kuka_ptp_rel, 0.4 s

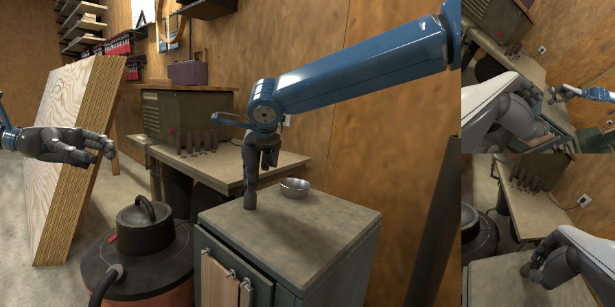R joints 60 48 -95 104 23 -57 82, 706 -221 76, 0 0 -100, 100 -2 0, 19, tips 21 42 177, 33 83 178, 9 81 178, -15 61 79, -32 59 73. L joints 20 51 -44 86 140 -46 -15, 622 192 176, -34 -91 -23, -94 33 10, 56, tips 21 -28 177, 34 -105 178, 9 -105 178, -14 -57 94, -31 -55 85. Torso joints 400. Camera 53 -195 345, 96 5 -26, 6 -100 3

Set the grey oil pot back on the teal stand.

R: GRIP(26.2)
R: SET_thumb({thumb_x -0.7, thumb_y -6.6, thumb_z -0.6})
R: SET_index({index_x -0.7, index_y 6.3, index_z 0.1})
R: SET_middle({middle_x -0.1, middle_y 6.2, middle_z 0.0})
R: SET_ring({ring_x 0.3, ring_y -1.4, ring_z 1.6})
L: GRIP(56.6)
